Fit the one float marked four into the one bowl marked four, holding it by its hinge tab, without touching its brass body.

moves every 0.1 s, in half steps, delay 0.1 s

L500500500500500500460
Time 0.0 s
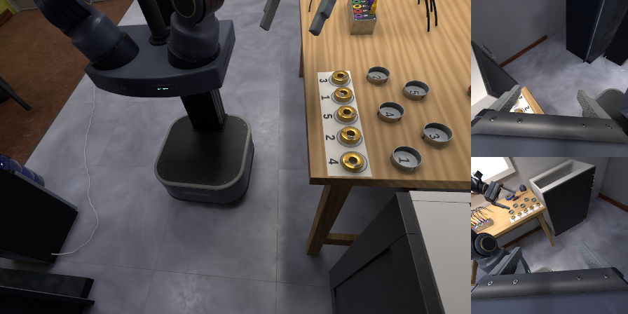C555 R391540360574560469451517414110e332491453 L510565360454564438435524572110e477485425

L506504494501496502460
L518514484501488502460
R499498503 L532524471503478505500
L540532462504470507460
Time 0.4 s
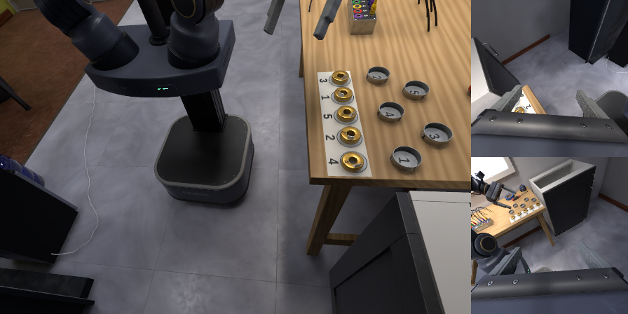C555 R391540360574560469451517414110e332491453 L513567358457564436431522568099e479486424

L544538457507464508460
L545542454507460508460
L543542455507460508460
L541542456507462508467
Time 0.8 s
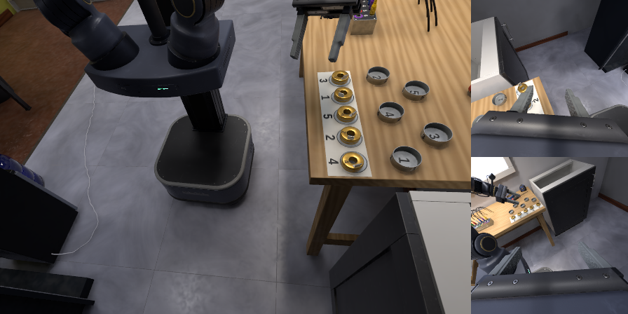C555 R391539360574560469451517414110e332491453 L522575348471565430414515549054e485487420

L542544458506460506500
L541548456504460507500
L538550458505460509500
L536550459507462508500
